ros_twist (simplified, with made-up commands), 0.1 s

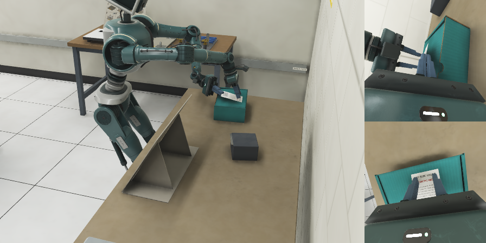R 625 -37 913, 37 -3 -93, -7 -100 0, 36. L 532 -25 910, 70 -70 -14, -18 1 -98, 0. Base. Camera 558 -2002 1757, -10 88 -46, 99 12 1

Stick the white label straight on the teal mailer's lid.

right_twist: {linear: {x: 0.001, y: 0.004, z: -0.055}, angular: {x: 0.00, y: 0.00, z: 0.00}}
right_gripper: {position: 0.036}
left_twist: {linear: {x: 0.000, y: -0.003, z: -0.013}, angular: {x: 0.00, y: 0.00, z: 0.00}}
left_gripper: {position: 0.000}
cmd_vel: {linear: {x: 0.000, y: 0.000}, angular: {z: 0.00}}
